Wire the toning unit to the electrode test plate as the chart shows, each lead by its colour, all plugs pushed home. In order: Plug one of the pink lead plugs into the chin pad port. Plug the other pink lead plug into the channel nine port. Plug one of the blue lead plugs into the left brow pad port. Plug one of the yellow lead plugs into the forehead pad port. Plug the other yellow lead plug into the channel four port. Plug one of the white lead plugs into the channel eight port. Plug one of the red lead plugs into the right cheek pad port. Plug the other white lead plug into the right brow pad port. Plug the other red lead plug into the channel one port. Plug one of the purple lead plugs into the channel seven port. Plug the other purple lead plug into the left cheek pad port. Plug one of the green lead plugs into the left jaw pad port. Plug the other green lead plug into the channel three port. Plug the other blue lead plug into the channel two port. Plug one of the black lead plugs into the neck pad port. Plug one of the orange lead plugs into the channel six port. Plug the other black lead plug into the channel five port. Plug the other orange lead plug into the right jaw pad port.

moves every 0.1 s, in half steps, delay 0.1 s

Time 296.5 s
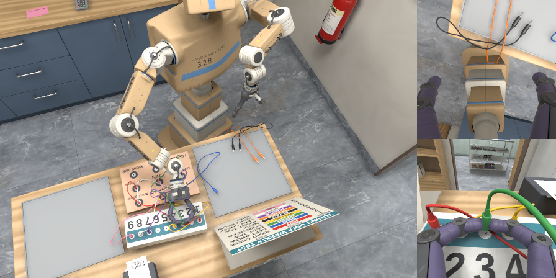C561 R487805317518531407402495479005t500488630i500510630e429745398 L556781446500600500424500436126t500575646i500426647e581700493

R497504499
R499508498
R499508498
R499510498
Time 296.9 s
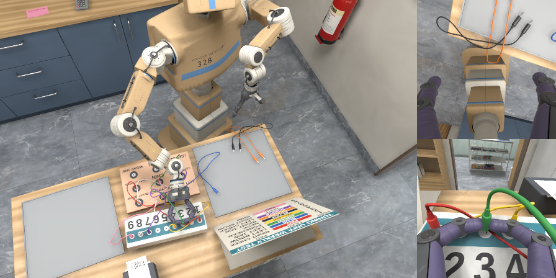C561 R486805317518531407402495479005t500488630i500510630e430745398 L555781446500600500424500436126t500575646i500426647e581700493

hold
hold
R498500501
R499492503
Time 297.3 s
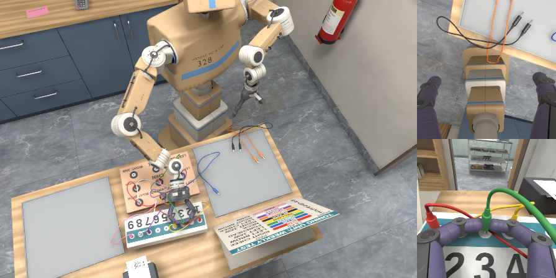C561 R486805317518530406402495480005t500488630i500510630e431745398 L556781446500600500424500436126t500575646i500426647e581700492

R498490501502500499500
R499490498503500501500
R499492498
R499498498500500500500
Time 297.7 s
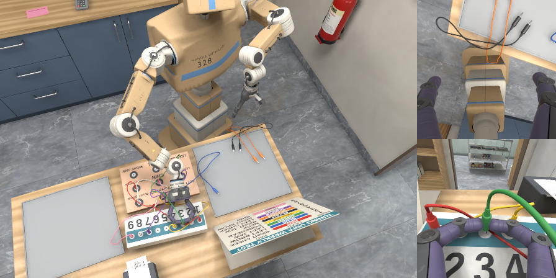C561 R486805317518532407402495480005t500488630i500510630e430744398 L555781446500600500424500436126t500575646i500426647e581700493

R499502498
R500506500
R499510498
R499510498
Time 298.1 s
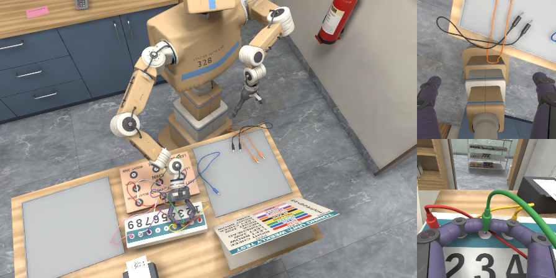C561 R486805317517532407402495480005t500488630i500510630e430744398 L555781446500600500424500436126t500575646i500426647e581700493

hold
hold
R498500501
R499488503
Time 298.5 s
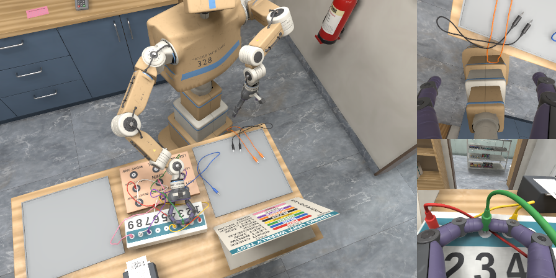C561 R486806317517532407402495481005t500488630i500510630e431745398 L555781446500600500424500436126t500575646i500426647e581700492

R498486501502500499500
R499488498504500499500
hold
R499496498502500499500
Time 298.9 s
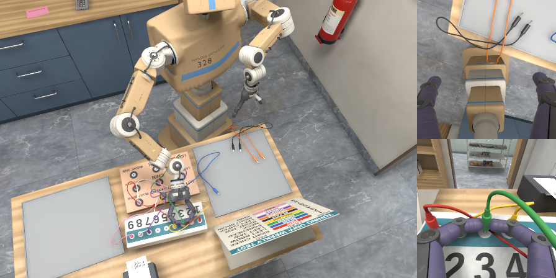C561 R486805317516534407402495481005t500488630i500510630e430744398 L555781446500600500424500436126t500575646i500426647e581700493

R499502498
R499506498
R499508498
R499508498
